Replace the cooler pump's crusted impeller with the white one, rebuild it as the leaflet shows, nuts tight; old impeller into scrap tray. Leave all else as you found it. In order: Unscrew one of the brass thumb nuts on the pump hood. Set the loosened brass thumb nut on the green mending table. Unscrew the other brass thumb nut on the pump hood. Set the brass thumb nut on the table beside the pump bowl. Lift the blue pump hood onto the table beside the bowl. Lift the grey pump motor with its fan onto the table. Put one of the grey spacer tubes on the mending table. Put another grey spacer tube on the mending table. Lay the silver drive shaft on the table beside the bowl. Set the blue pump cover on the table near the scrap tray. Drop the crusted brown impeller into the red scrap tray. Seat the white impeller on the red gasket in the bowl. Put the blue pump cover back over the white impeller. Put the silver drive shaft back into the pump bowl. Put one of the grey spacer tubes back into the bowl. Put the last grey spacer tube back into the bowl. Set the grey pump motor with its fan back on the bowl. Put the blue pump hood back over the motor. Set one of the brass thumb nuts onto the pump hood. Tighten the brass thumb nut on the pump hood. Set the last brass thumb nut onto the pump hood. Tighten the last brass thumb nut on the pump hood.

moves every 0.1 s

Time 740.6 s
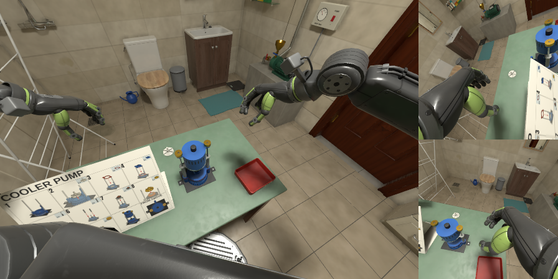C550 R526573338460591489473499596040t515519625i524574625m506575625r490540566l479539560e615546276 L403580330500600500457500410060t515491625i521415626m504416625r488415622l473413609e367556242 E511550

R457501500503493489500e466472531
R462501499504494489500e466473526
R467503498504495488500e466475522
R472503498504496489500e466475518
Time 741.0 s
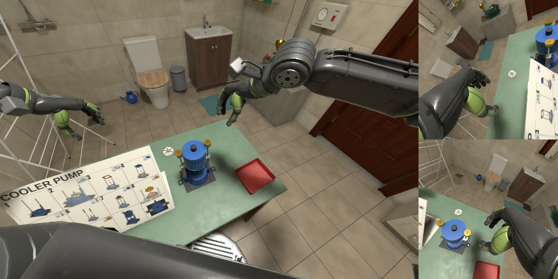C550 R509574338477597490464501593040t515519625i524574625m506575625r490540566l479539560e600534288 L404580330500600500457500409060t515491625i521415626m504416625r488415622l473413609e367556242 E511550

R476504498505497490500e470477513
R480503498505497490500e472479510
R484503498504498491500e474483508
R487502498504498493500e478484505
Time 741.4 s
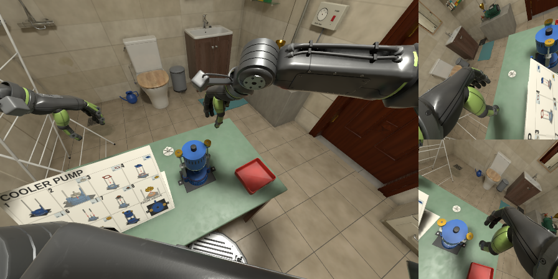C550 R501576338493600496460501592040t515519625i524574625m506575625r490540566l479539560e588525293 L404580330500600500457500409060t515491625i521415626m504416625r488415622l473413609e367556243 E511550

R490502498503498494500
R493501499503499496500
R496500499502500497500
hold
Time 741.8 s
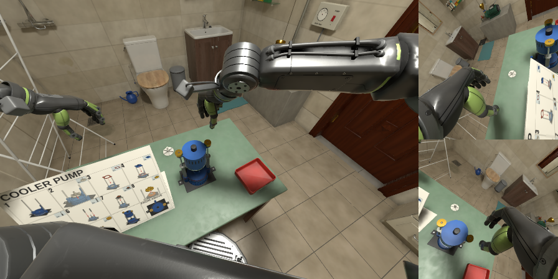C550 R497577338500600500458500591040t515519625i524574625m506575625r490540566l479539560e582521294 L404580330500600500457500409060t515491625i521415626m504416625r488415622l473413609e367556243 E511550

hold
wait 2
R501499498
R501498497
hold
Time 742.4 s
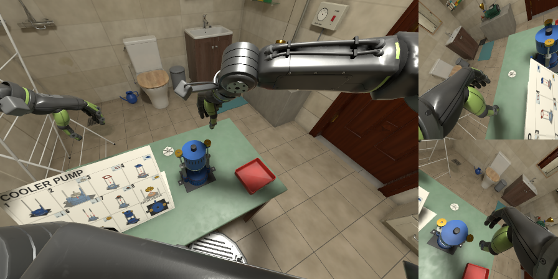C550 R497577338500600500458500591040t515519625i524574625m506575625r490540566l479539560e582521294 L404580330500600500457500410060t515491625i521415626m504416625r488415622l473413609e367556243 E511550

hold
hold
R502508499e499501501
R502518499
